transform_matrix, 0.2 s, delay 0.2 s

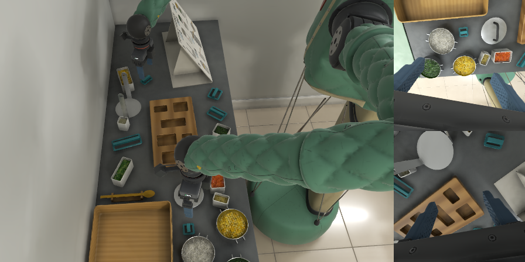R 774 55 1016, 0 0 -100, -6 -100 0, 76. L 432 605 1127, 0 0 -100, 0 -100 0, 110. Base. Camera 317 1024 2017, 14 -57 -81, -97 -24 -1
right matrix: 0.998 -0.056 0.004 0.774 -0.056 -0.998 -0.005 0.055 0.004 0.005 -1.000 1.016; gripper: 0.076
left matrix: 1.000 0.000 -0.002 0.432 0.000 -1.000 -0.003 0.605 -0.002 0.003 -1.000 1.127; gripper: 0.110
base: 0.000 0.000 0.000

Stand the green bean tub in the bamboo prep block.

right matrix: 0.995 -0.096 -0.004 0.684 -0.096 -0.995 -0.002 0.085 -0.004 0.002 -1.000 0.984
left matrix: 1.000 0.000 -0.002 0.432 0.000 -1.000 -0.003 0.606 -0.002 0.003 -1.000 1.127
